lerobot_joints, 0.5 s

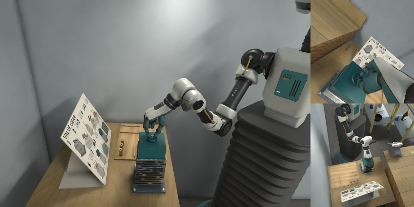R joints 24 2 110 -16 -98 23, 508 -294 245, 5 -1 -100, 86 -51 4, 4, tips 16 33 124, 16 62 125, 7 44 74, -10 40 66, -21 40 59. Torso joints 401. Base. Camera 942 199 698, -60 -68 -43, -77 63 8
{"j1.pos": 24.4, "j2.pos": 2.3, "j3.pos": 109.8, "j4.pos": -16.2, "j5.pos": -97.6, "j6.pos": 23.2, "grip.pos": 5, "thumb_x.pos": 15.8, "thumb_y.pos": 33.4, "thumb_z.pos": 123.9, "index_x.pos": 15.6, "index_y.pos": 61.6, "index_z.pos": 125.4, "middle_x.pos": 6.6, "middle_y.pos": 44.0, "middle_z.pos": 73.6, "ring_x.pos": -9.7, "ring_y.pos": 40.0, "ring_z.pos": 66.0, "little_x.pos": -21.3, "little_y.pos": 39.6, "little_z.pos": 59.5, "t1.pos": 400.9, "forward.pos": 0.0, "left.pos": 0.0, "turn_left.pos": 0.0}

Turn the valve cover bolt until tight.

{"j1.pos": 22.6, "j2.pos": 10.4, "j3.pos": 113.7, "j4.pos": 3.1, "j5.pos": -96.3, "j6.pos": 12.3, "grip.pos": 8, "thumb_x.pos": 16.1, "thumb_y.pos": 29.3, "thumb_z.pos": 124.9, "index_x.pos": 15.5, "index_y.pos": 61.5, "index_z.pos": 125.4, "middle_x.pos": 6.6, "middle_y.pos": 44.1, "middle_z.pos": 73.8, "ring_x.pos": -9.8, "ring_y.pos": 40.0, "ring_z.pos": 66.0, "little_x.pos": -21.0, "little_y.pos": 39.5, "little_z.pos": 60.1, "t1.pos": 400.8, "forward.pos": 0.0, "left.pos": 0.0, "turn_left.pos": 0.0}
